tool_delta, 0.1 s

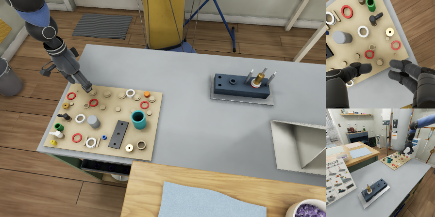R -340 608 451, 1 100 0, -75 1 66, 39, tips 0 -32 159, 15 30 160, -15 30 160. Base. Camera 704, -2 88 48, 100 2 0

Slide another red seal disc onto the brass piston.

R530533510499500493501t500500500i500500500m500500500 B500500500
